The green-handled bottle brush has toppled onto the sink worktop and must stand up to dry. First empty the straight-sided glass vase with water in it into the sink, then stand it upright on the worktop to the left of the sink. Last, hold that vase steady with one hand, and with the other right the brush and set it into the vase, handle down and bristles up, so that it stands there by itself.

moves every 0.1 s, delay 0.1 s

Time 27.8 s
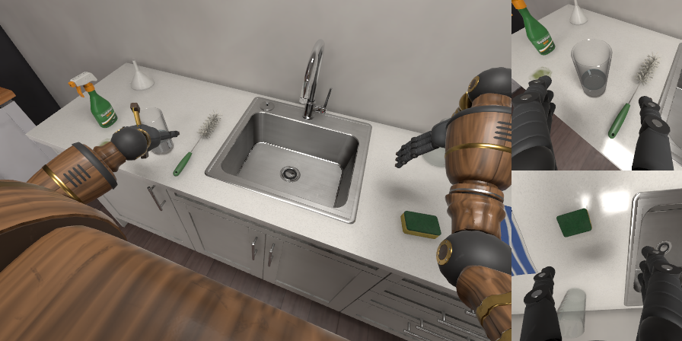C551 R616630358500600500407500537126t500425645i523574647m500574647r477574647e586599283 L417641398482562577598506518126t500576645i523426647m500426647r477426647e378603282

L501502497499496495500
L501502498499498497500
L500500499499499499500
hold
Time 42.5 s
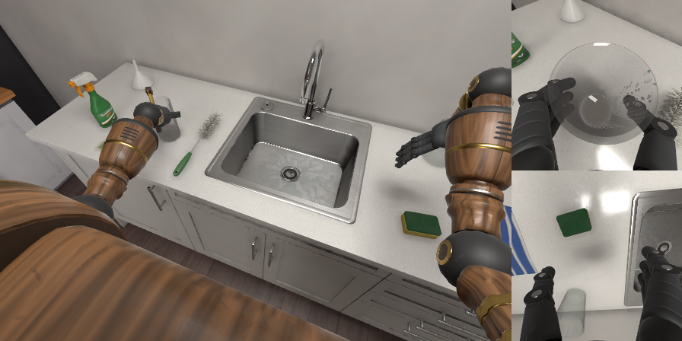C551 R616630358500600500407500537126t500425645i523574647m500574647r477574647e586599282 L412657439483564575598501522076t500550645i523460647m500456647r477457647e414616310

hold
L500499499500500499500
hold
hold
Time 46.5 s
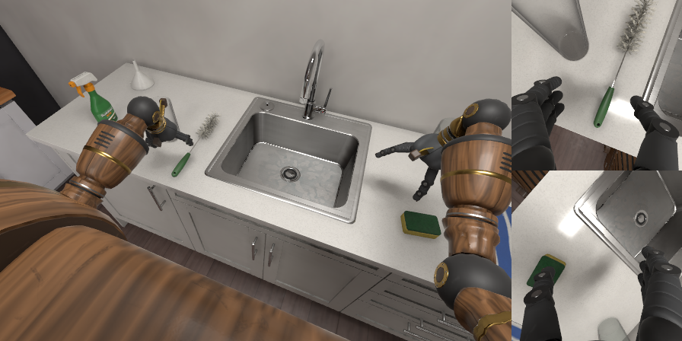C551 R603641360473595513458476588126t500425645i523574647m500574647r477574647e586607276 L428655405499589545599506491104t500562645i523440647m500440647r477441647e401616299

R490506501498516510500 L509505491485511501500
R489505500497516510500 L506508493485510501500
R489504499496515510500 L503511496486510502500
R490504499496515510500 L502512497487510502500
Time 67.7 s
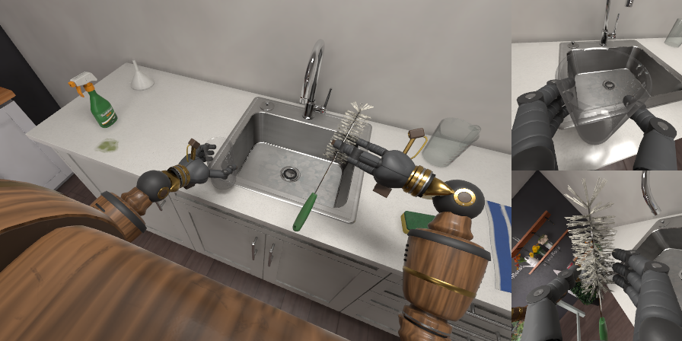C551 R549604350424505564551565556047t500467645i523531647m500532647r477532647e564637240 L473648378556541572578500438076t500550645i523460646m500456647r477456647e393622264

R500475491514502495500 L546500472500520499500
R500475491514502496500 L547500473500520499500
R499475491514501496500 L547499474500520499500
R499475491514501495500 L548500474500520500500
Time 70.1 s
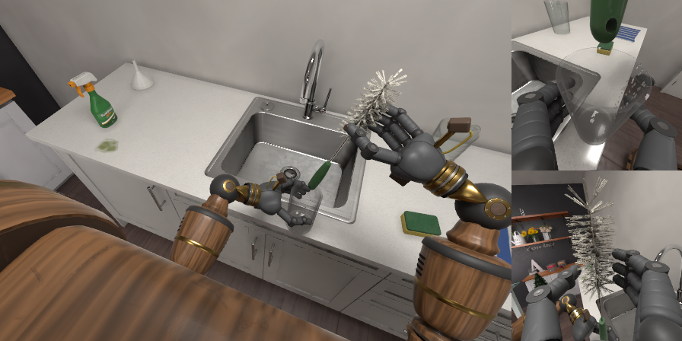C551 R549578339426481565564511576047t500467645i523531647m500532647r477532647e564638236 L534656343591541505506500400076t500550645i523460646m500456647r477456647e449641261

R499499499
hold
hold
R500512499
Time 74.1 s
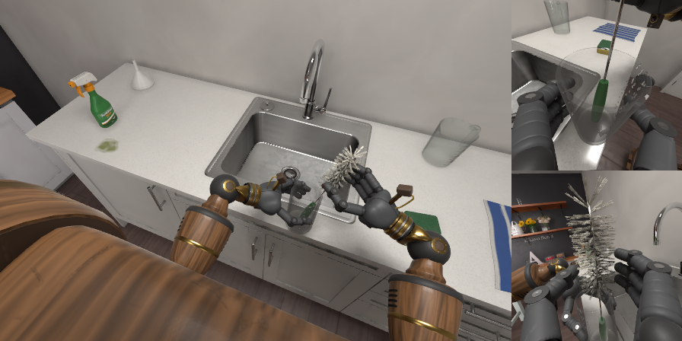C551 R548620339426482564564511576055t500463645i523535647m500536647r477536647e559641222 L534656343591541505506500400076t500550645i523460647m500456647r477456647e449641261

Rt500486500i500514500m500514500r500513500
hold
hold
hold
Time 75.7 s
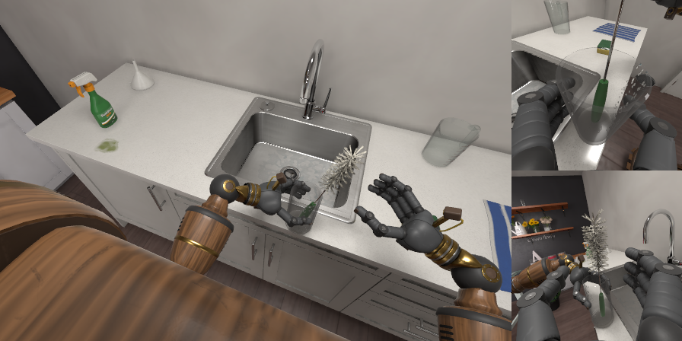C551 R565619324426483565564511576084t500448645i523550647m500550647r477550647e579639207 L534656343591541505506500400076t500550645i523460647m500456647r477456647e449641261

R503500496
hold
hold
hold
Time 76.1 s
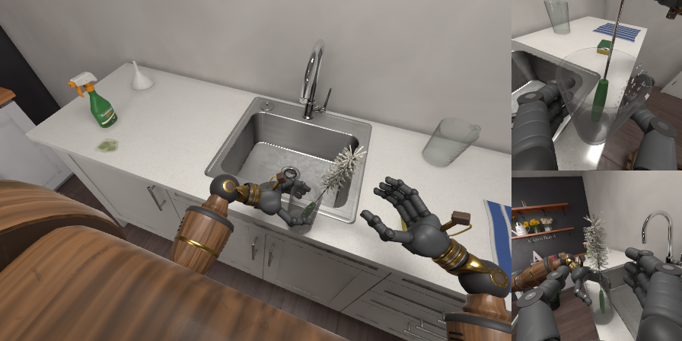C551 R567619323426482564564511576084t500448645i523550647m500550647r477550647e582637204 L534656343591541505506500400076t500550645i523460647m500456647r477456647e449641261

L496492500
R500499500 L492486501
L488483504500498500500
L483485507500496500500
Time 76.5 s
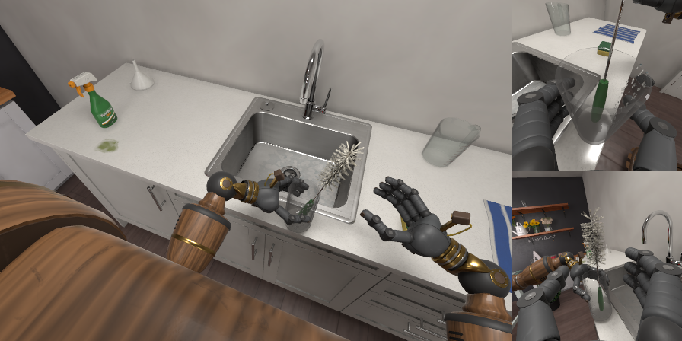C551 R567619323426482564564511576084t500448645i523550647m500550647r477550647e582637204 L532653343591541505506500400076t500550645i523460647m500456647r477456647e447641261

L477490510500493500500
L472494513500490500500
L469496515500488500500
L466497517500487499500
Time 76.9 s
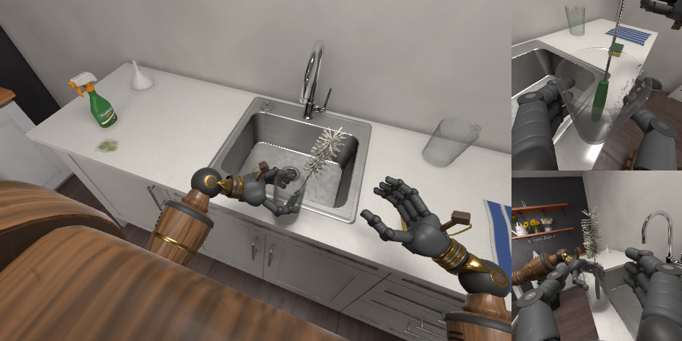C551 R567619323426482564564511576084t500448645i523550647m500550647r477550647e582637204 L521650349589542516518500402076t500550645i523460647m500456647r477456647e436640262

L463497518501486499500
L462496519501485500500
L461496520500484500500
L461497520500484500500
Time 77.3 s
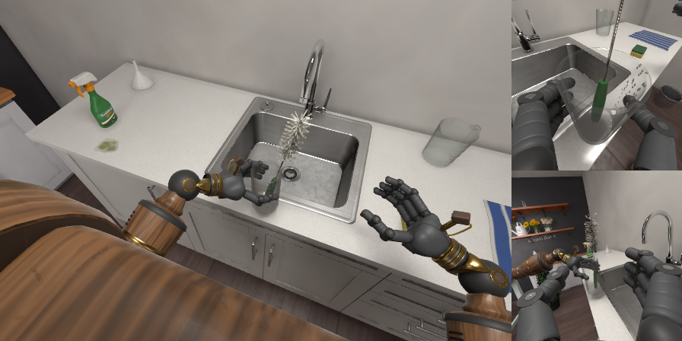C551 R567619323426482564564511576084t500448645i523550647m500550647r477550647e582637204 L505648357584541535539500408076t500550645i523460647m500456647r477456647e418636262

L461496520501485500500
L462496521501485500500
L462497521500484500500
L462497521500484500500
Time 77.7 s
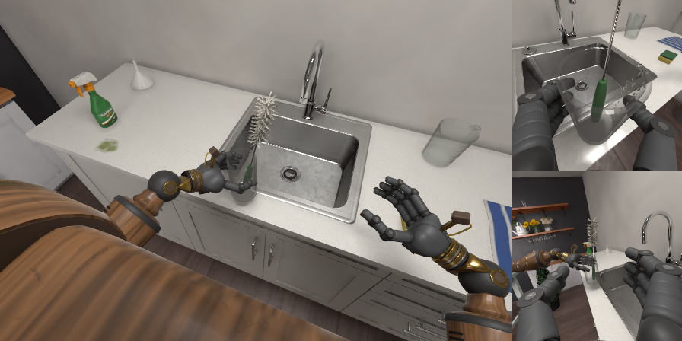C551 R567619323426482564564511576084t500448645i523550647m500550647r477550647e582637204 L488648367574541553559500419076t500550645i523460647m500456647r477456647e401628263

L463497522500484500500
L463497524501484501500
L464497526501485501500
L465498526500485500500
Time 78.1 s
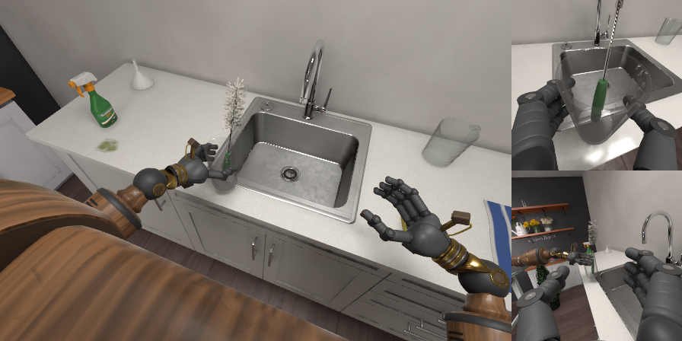C551 R567619323426482564564511576084t500448645i523550647m500550647r477550647e582637204 L471647378560541569576500435076t500550645i523460647m500456647r477456647e390620266

L466498527500484500500
L466499529501484501500
L467498530501484501500
L468499531500484500500
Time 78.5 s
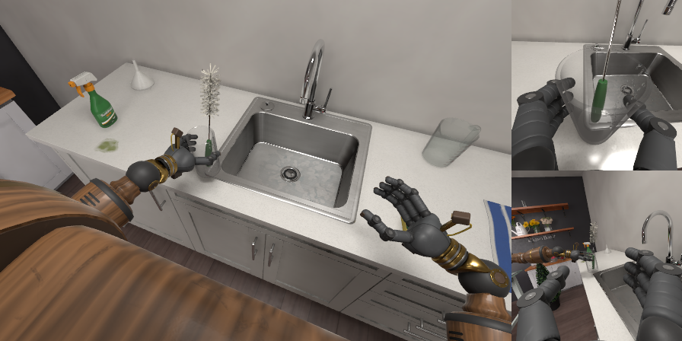C551 R567619323426482564564511576084t500448645i523550647m500550647r477550647e582637204 L458647388545541579587500450076t500550645i523460647m500456647r477456647e386616270

L469499532500484500500
L470499532501485501500
L470499533501485501500
L471500533500484500500
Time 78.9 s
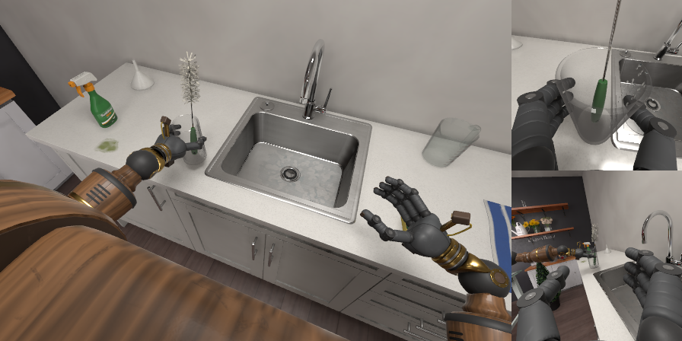C551 R567619323426482565564511576084t500448645i523550647m500550647r477550647e582637204 L443647404524541588596500473076t500550645i523460647m500456647r477456647e389617276

L471500533500484500500
L471499533500485501500
L472499533500485501500
L473499532500486501500
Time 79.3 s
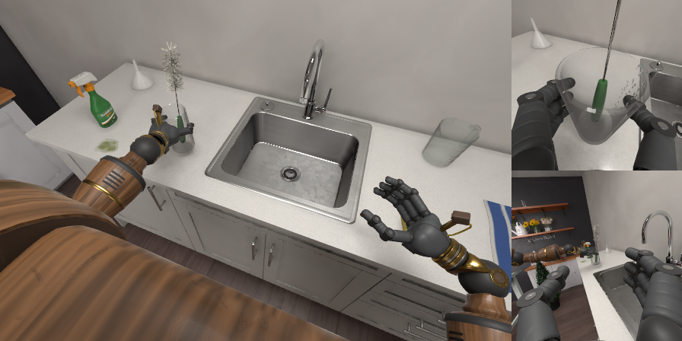C551 R567619323426482565564511576084t500448645i523550647m500550647r477550647e582637204 L430648419504541591600500495076t500550645i523460647m500456647r477456647e397620284

L475499529500487501500
L477498526500487500500
L480498522500489500500
L483499520500491501500
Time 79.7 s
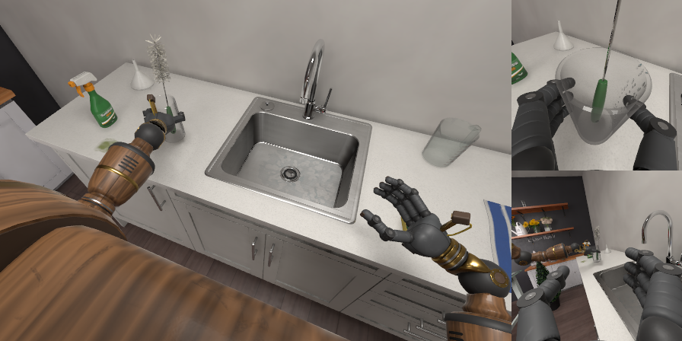C551 R567619323426482565564511576084t500448645i523550647m500550647r477550647e582637204 L419648432488541590599500514076t500550645i523460647m500456647r477456647e406621294

L486503516500493501500
L489506512500495501500
L493509507
L496509504501499500500
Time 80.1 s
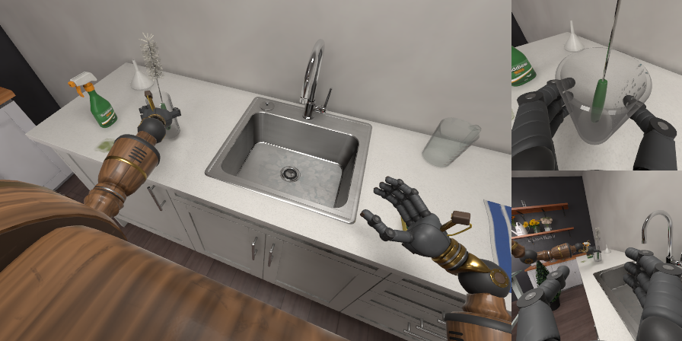C551 R567619323426482565564511576084t500448645i523550647m500550647r477550647e582637204 L413651439479541589597501522076t500550645i523460647m500456647r477456647e412620301

L497508501
L499505500500500500500
L501503499
L501503498
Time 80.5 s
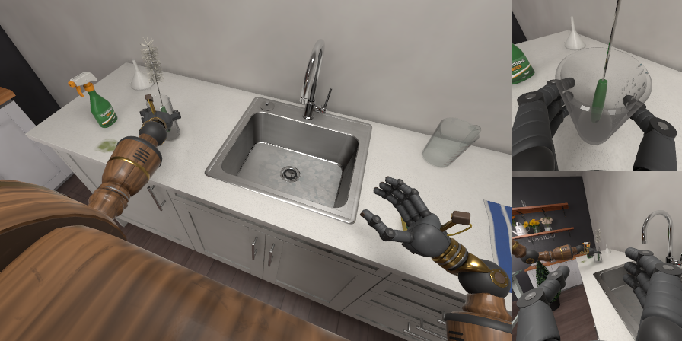C551 R567619323426482565564511576084t500448645i523550647m500550647r477550647e582637204 L412655440479541589597501523076t500550645i523460647m500456647r477456647e414620303

hold
hold
hold
hold
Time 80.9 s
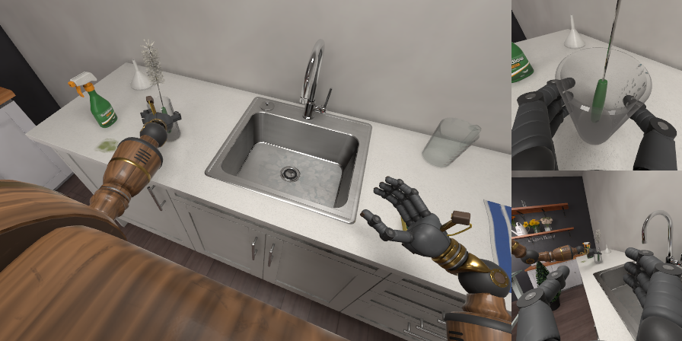C551 R567619323426482564564511576084t500448645i523550647m500550647r477550647e582637204 L412656440479541589597500523076t500550645i523460647m500456647r477456647e415621303

hold
hold
L501496498
hold
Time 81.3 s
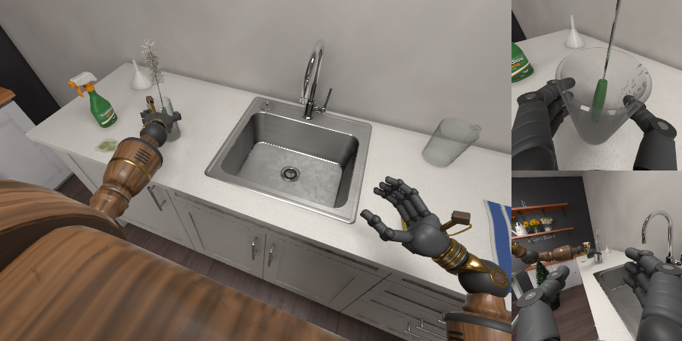C551 R567619323426482564564511576084t500448645i523550647m500550647r477550647e582637204 L412656439479541589597501523076t500550645i523460647m500456647r477456647e415621303

L500497499
hold
hold
L500498499t500478499i500512499m500513499r500512499
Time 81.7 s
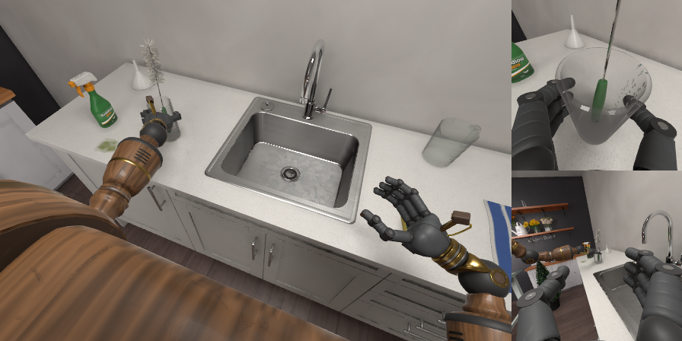C551 R567619323426482564564511576084t500448645i523550647m500550647r477550647e582637204 L412656440479541589597501523076t500550645i523460647m500456647r477456647e414621303

Lt500492500i500504500m500504500r500504500
L501498498t500501500i500499500m500499500r500499500
Lt500502500i500498500m500498500r500498500
Lt500503500i500497500m500497500r500497500
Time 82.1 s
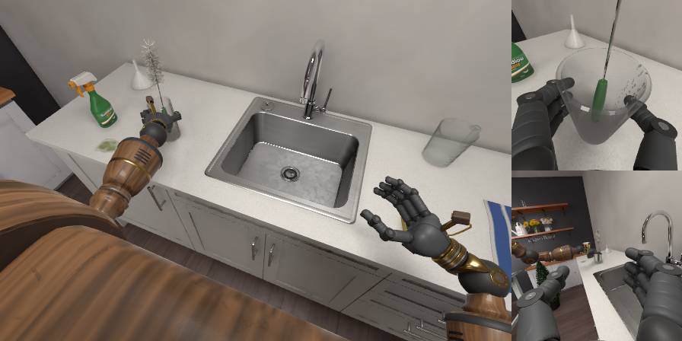C551 R567619323426482564564511576084t500448645i523550647m500550647r477550647e582637204 L412656440479541589597501523079t500552645i523459647m500455647r477455647e415621303

Lt500504500i500496500m500496500r500496500
Lt500510500i500484500m500488500r500488500
Lt500512500i500482500m500485500r500486500
Lt500509500
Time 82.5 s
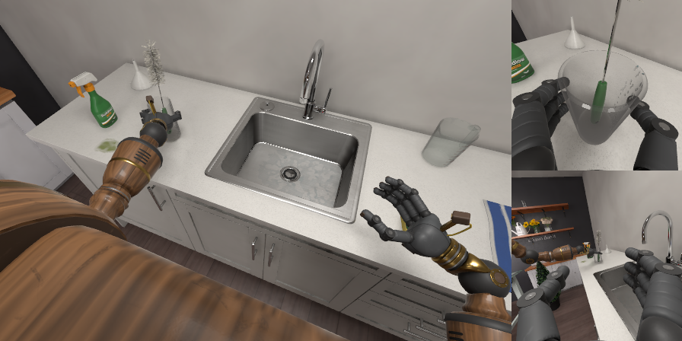C551 R567619323426482564564511576084t500448645i523550647m500550647r477550647e582637205 L412655440479541589597500523090t500557645i523452647m500449647r477449647e414621303

Lt500504500
hold
Lt500499500
hold
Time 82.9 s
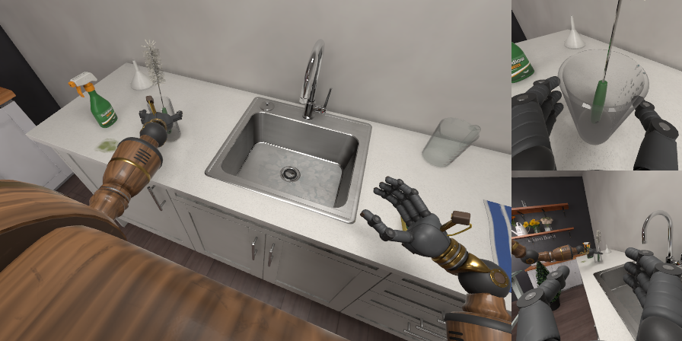C551 R567619323426482564564511576084t500448645i523550647m500550647r477550647e582637204 L412655440479541589597500523108t500564645i523438647m500438647r477439647e414621303

hold
hold
L500499499
L500499497
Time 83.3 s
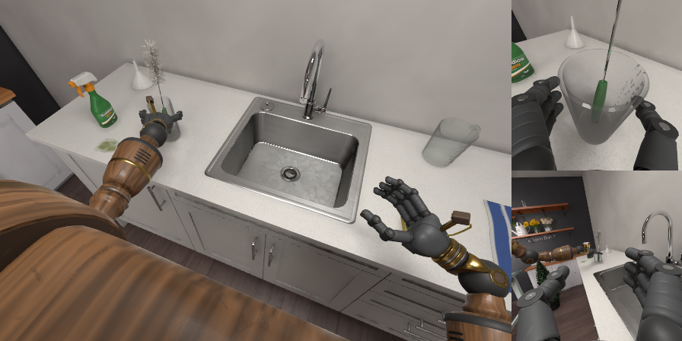C551 R567619323426482564564511576084t500448645i523550647m500550647r477550647e582637204 L412655439479541589597500523108t500563645i523438647m500438647r477439647e414621303

L502498489
L505498480
L507497469
L508495460
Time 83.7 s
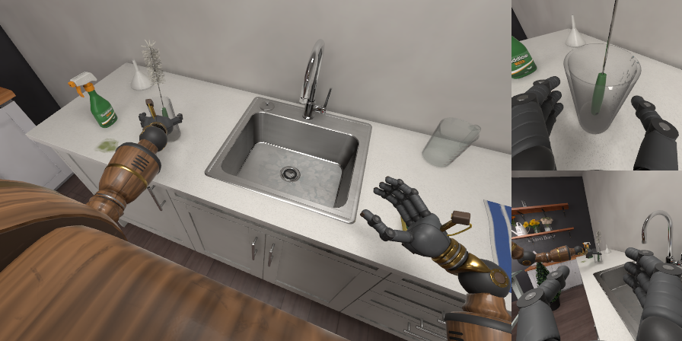C551 R567619323426482564564511576084t500448645i523550647m500550647r477550647e582637204 L413655435479541589597500523108t500563645i523438647m500438647r477439647e411622299

L509495457
L509496459
L507497469
L505498480
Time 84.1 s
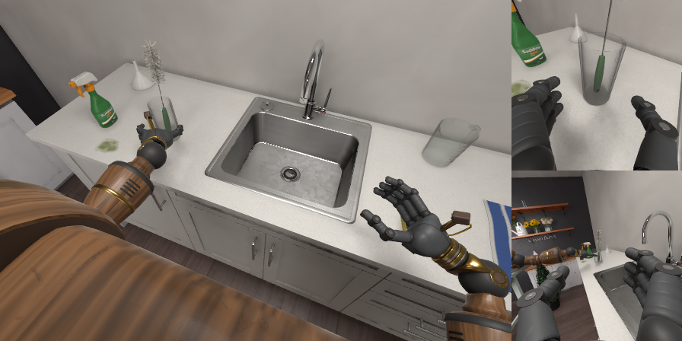C551 R567619323426482564564511576084t500448645i523550647m500550647r477550647e582638205 L417653416479541589597501523108t500563645i523438647m500438647r477439647e402624285

L503499490
hold
hold
hold
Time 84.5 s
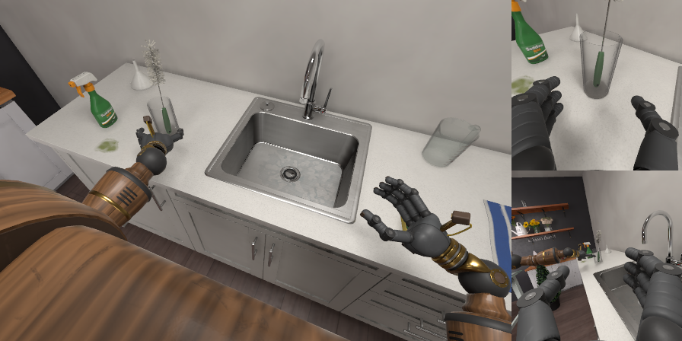C551 R567619323426482564564511576084t500448645i523550647m500550647r477550647e582637204 L418653412479541589597500523108t500563645i523438647m500438647r477439647e399624280

hold
hold
L499501500
hold
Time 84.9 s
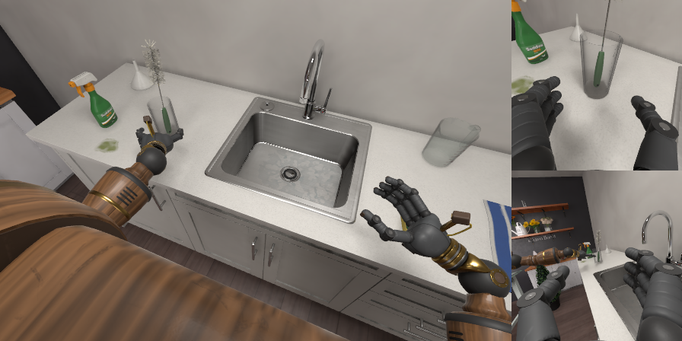C551 R567619323426482564564511576084t500448645i523550647m500550647r477550647e582637204 L418653412479541589597500523108t500563645i523438647m500438647r477439647e399624280

hold
hold
hold
hold
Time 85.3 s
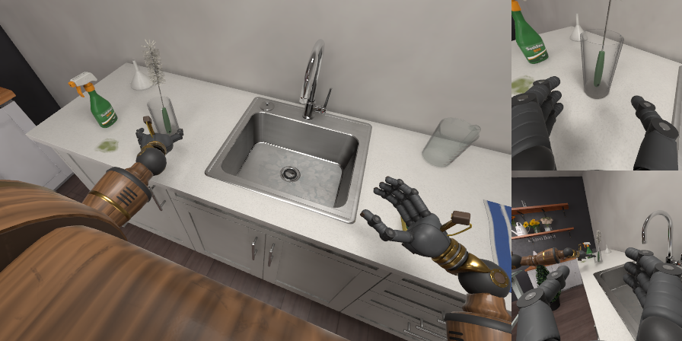C551 R567619323426482564564511576084t500448645i523550647m500550647r477550647e582637204 L418653412479541589597500523108t500563645i523438647m500438647r477439647e399624280

hold
hold
hold
hold
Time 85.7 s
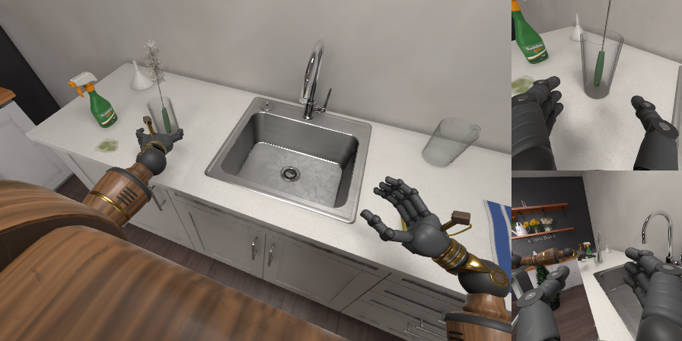C551 R567619323426482564564511576084t500448645i523550647m500550647r477550647e582637204 L418653412479541589597500523108t500563645i523438647m500438647r477439647e399624280

hold
hold
hold
hold
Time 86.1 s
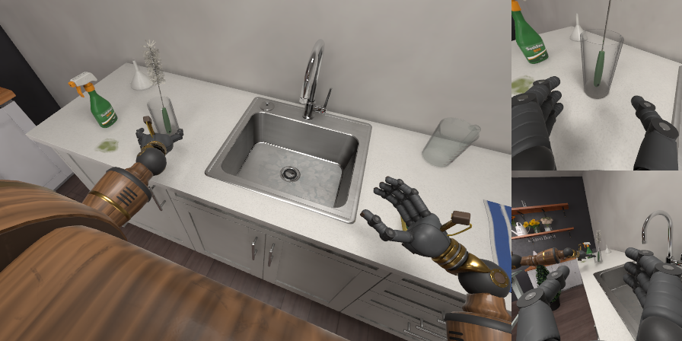C551 R567619323426482564564511576084t500448645i523550647m500550647r477550647e582637204 L418653412479541589597500523108t500563645i523438647m500438647r477439647e399624280

hold
hold
hold
hold
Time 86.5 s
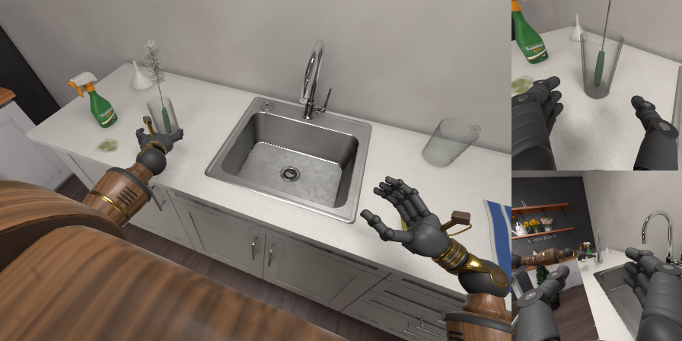C551 R567619323426482564564511576084t500448645i523550647m500550647r477550647e582637204 L418653412479541589597500523108t500563645i523438647m500438647r477439647e399624280

done
